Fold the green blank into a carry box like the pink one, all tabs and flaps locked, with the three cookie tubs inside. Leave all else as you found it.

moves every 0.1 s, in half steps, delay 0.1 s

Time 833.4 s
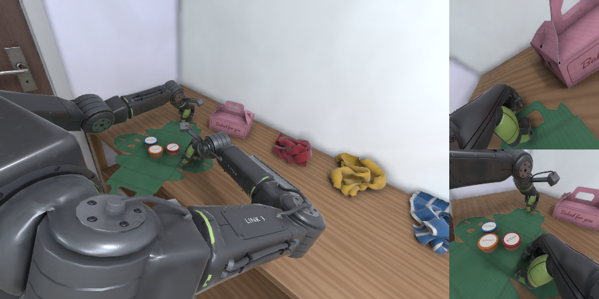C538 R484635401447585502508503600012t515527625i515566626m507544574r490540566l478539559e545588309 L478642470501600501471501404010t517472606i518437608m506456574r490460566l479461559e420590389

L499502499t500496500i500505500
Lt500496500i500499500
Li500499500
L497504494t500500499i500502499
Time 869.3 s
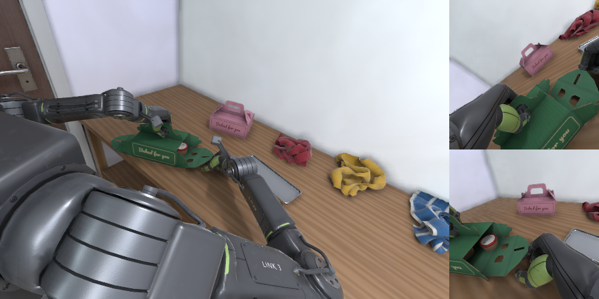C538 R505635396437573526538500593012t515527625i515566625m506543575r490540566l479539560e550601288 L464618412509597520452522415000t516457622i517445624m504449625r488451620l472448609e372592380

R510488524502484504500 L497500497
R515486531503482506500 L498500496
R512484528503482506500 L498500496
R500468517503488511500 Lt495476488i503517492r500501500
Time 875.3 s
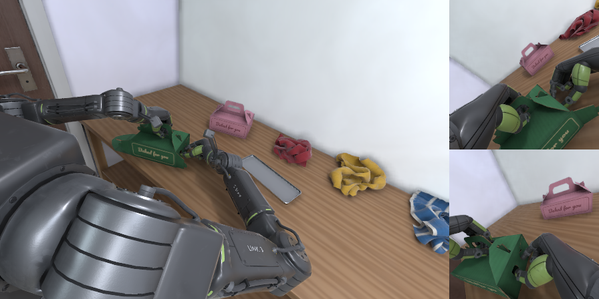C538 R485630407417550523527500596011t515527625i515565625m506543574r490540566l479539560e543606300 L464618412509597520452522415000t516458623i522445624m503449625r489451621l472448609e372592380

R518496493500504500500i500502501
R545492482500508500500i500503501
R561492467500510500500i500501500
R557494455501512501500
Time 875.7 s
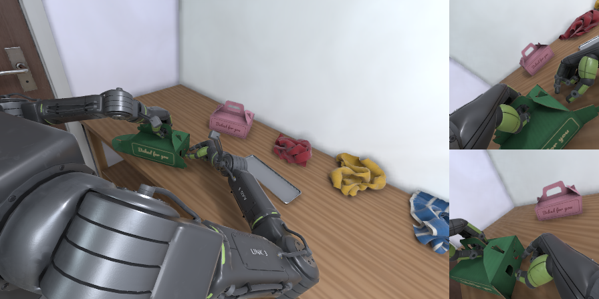C538 R491629404418550526530500595013t515527625i515567626m506543575r490540566l479539560e545605297 L464618412509597520452522415000t516458623i522445624m503449625r489451621l472448609e372592380

R530498440500512500500
R500500428500510500500
R486500434500510500500
R481500454500510500500
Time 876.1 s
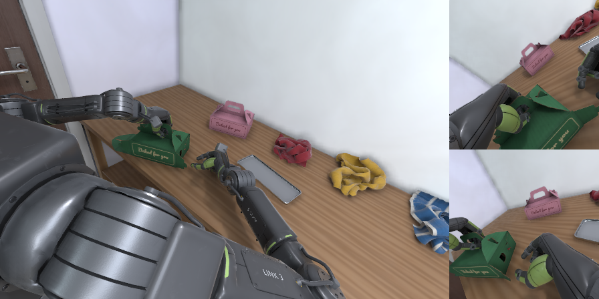C538 R497629391420550533539500592012t515527625i515566625m506543575r490540566l479539560e550601283 L464618411509597520452522415000t516458623i522445624m503449625r489451621l472448609e372592380

R463500484500506500500
R448500511
R472500526500502500500
R509500534500504500500
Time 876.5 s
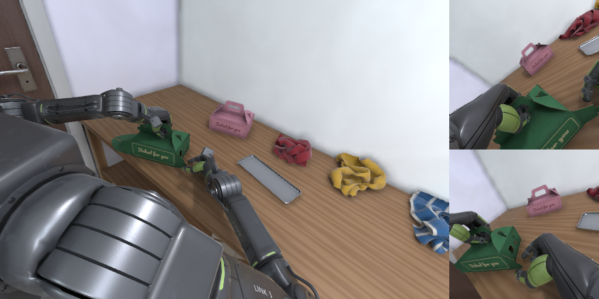C538 R489630389422550537542500591012t515527625i515566625m506543575r490540566l479539560e545609278 L464618411509597520452522415000t516457623i522445624m503449625r489451621l472448609e372592380

R519498538
R511498541500502500500
R501498542500504500500
R491498538500504500500
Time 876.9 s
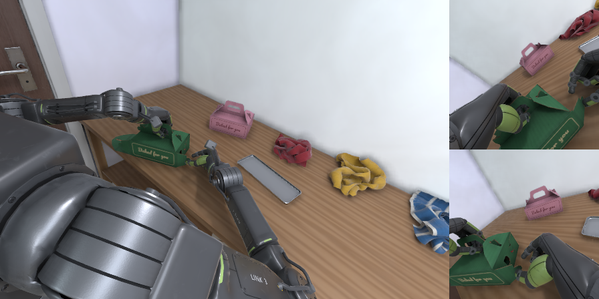C538 R492630398422550538544500590013t515527625i515566625m506543575r490540566l479539560e544610285 L464618411509597520452522415000t516458623i522445624m503449625r489451621l472448609e372592380

R485498533500504500500
R481498526500504500500
R481496520 Lt496477489i498517492m502516489
R482498516
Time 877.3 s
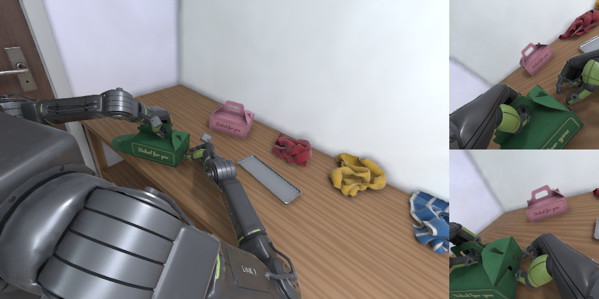C538 R489630405423550540547500588013t515527625i515566625m506543575r490540566l479539560e539614291 L464618411509597520452522415000t516458623i522445624m503449625r489451621l472448609e372592380

R482498510
R485498505
R490498502 L501506496
hold
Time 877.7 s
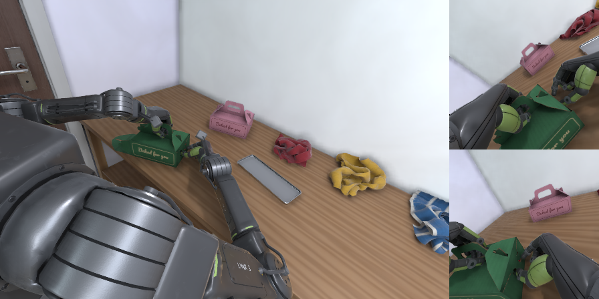C538 R486630407423550541547500588010t514530624i515566625m506543575r490540566l479539560e536616294 L464618412509597520453522415000t517458623i525445624m504450624r489452621l472448609e372592380

Rt502497500
hold
R497498497500498497500t503496501 Lt497482492i496513494m501512493r500502499
R506494497498492490500 L501504496t498494498i498504499m500504498r500501500
R517490494495486482500t503495501 L501502496t500501500i501499500m500499500r500499500l500499500
R528486491492484479500 L500498497t500504500i502497500m501497500r500497500l500496500
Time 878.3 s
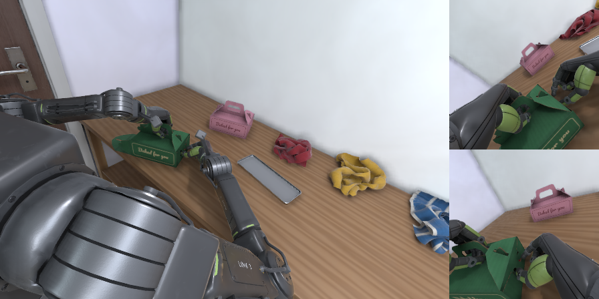C538 R486630407424553538545499590011t515529624i515566625m506543575r490540566l479539560e537614295 L464618412509597520453522415000t517458623i523445624m503450625r488451621l472448609e372592380

R534478491492484479500t499500500 L500492497t500501500i501500499m501500499r500499500l500499500
R527466492494484478500 L500476497t500502500i500499499m501499499r500498500l500498500
R515454495494482478500t499502500 L500458497t499509500i501491500m501488500r500486501l500488500
R503446497494482478500 L497436497t498521501i500482501m500481501r500480501l500482500
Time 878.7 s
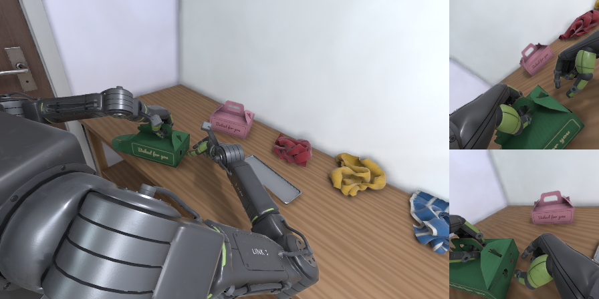C538 R493626405430566526533498594014t516526625i515566625m506543575r490540566l479539560e546603299 L464616411509598520452522415001t517461623i525443624m504448624r488449621l472446609e372591380

R497442500494482478500 L493424499t498518501i498486501r500484500e507460518
R492442500494482478500 L479428505496498496500t499511501i496493501m500489501r500491500l500490500
R489444500492482479500 L459442511491496492500r499494500l501494500
R487444502492482479500 L434468520484494485500i498500500m500498500
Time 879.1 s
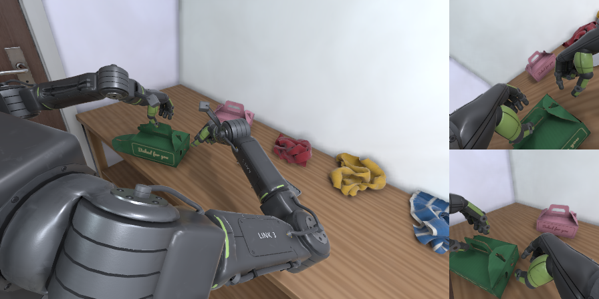C538 R494614405440579514520498598013t516527625i515566625m506543575r490540566l479539560e549594306 L463602412510598519453522414036t515479624i523427625m504429625r488431621l472428609e373584384

R484446502495484476500 L416492525480492478500i499500500
R462444508499490472500 L409504526477490475500
R437448514501494467500 L409506526477490475500
R417462520503498465500 L409510526477490475500e406502457
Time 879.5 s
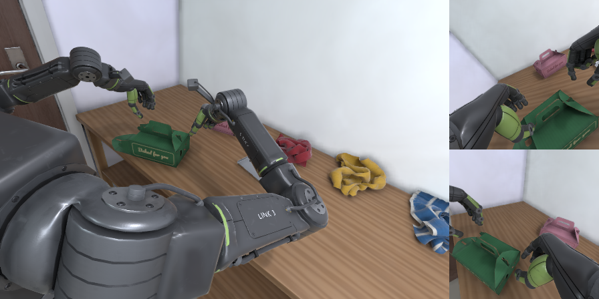C538 R490603406454589505508499600013t516527625i515566625m506543575r490540566l479539560e548586317 L446598416524597506461516409038t515480624i521427625m504427625r487427622l473425609e355586379

R410480522506498464500 L411516526477490475500
R409490521505498466500 L416524525478492476500
R416496519505498466500e424482574 L423528523480492478500
R430498516505496466500e426480563 L435526518483492483500
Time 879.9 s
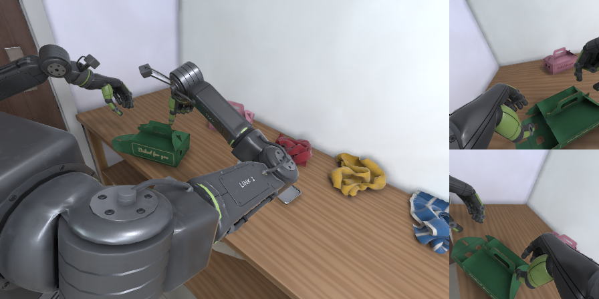C538 R472598411479598507505494600013t516527625i515566625m506543575r490540566l479539560e535579335 L427602422542590493470506405038t515480624i521427625m504427625r487427622l473425609e336586368

R448498511505496469500 L452520512488494489500
R475498503504498482500 L475510506494498494500
L493502499499500499500
R503498497
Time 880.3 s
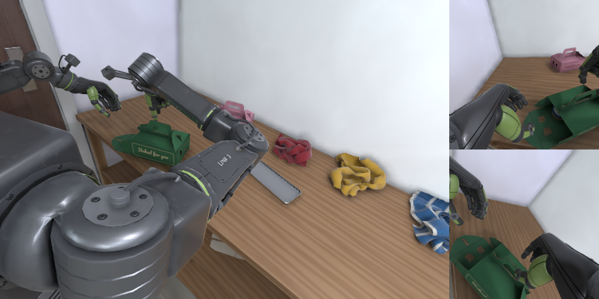C538 R460598414500599510502490599013t516527625i515566625m506543575r490540566l479539560e523575345 L416607425551585486474500403038t515480624i521427625m504427625r487427622l473425609e327586361

hold
hold
hold
L503500497
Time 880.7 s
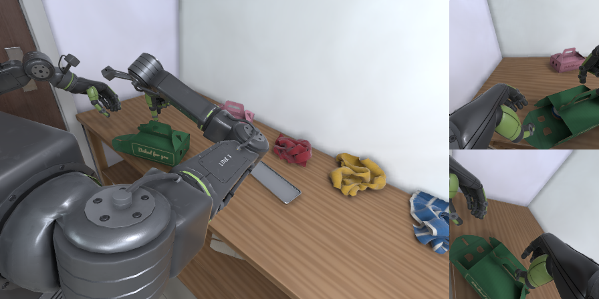C538 R460598414500599510502490599013t516527625i515566625m506543575r490540566l479539560e523575345 L417607425551585486474500403038t515480624i521427625m504427625r487427622l473425609e327586361

hold
hold
hold
hold
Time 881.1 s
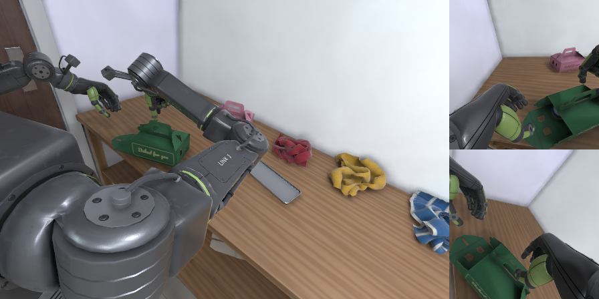C538 R460598414500599510501490599013t516527625i515566625m506543575r490540566l479539560e523575345 L417607425551585486474500403038t515480624i521427625m504427625r487427622l473425609e327586361

Rt499499500i500502500
Rt499491502i500512502m499501511r500499505l501499501
Rt499477502i500525502m498510532r499501524l502497513
Rt500467499i502529500m498538547r496526550l499509538
Rt500470497i502526497m498559539r496553550l493541547
Ri505516497m499553519r498564530l491565529
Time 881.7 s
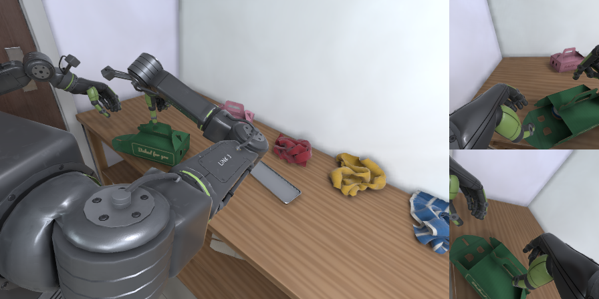C538 R460598414500599510501490599037t515513627i515585628m505546596r490538581l480536567e523575345 L417607425551585486474500403038t515480624i521427625m504427625r487427622l473425609e327586361

Rt500491498i504509498l494556506
Rm501511499r501520498l498527495
Rr501507498l501509496
Rl500504498 Lt500501500i500498500
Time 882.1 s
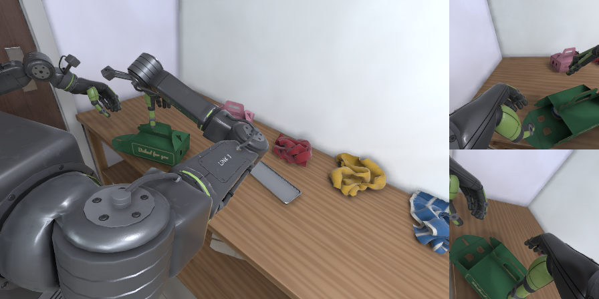C538 R460598414500599510501490599096t515488623i521605624m504605626r487604622l472601604e523575345 L417607425551585486474500403038t515480624i521427625m504427625r487427622l473425609e327586361

Rr500502500 Lt499508502i498490502m500509495r500505498l500501500
Lt499519501i496480501m501525477r501519487l502515496
Lt500527499i495473498m501527462r502531467l506532481
Lt501525497i498481498m499519460r502528453l506534462
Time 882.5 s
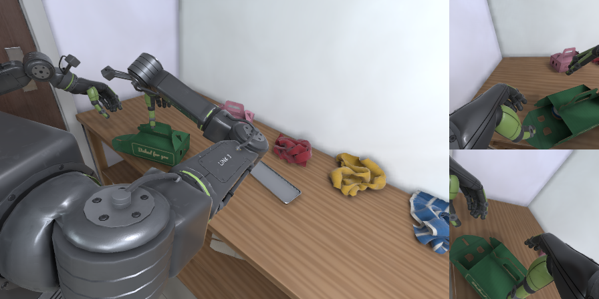C538 R460598414500599510501490599096t515488623i521606624m504607626r488607622l472604602e523575345 L417607425551585486474500403045t515487626i520417627m506438618r488434618l473428609e327586361

Li498485497m500507472r501513460l502520459
Li497494498r501502477
Lm501500494l501500489
Ll501500495
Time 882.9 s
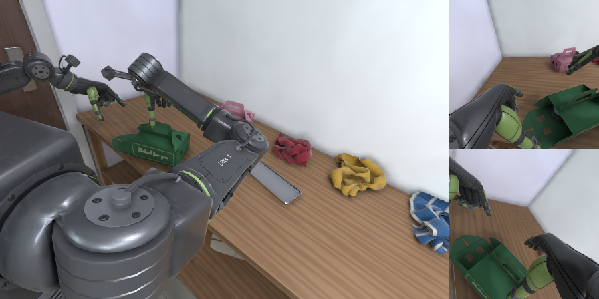C538 R460598414500599510501490599096t515488623i521606624m504607626r487607622l472604602e523575345 L417607425551585486474500403071t515512623i517395624m505456577r490460569l478461566e327586361

Li500498499r500500499l501500496
Lr500500499
hold
hold
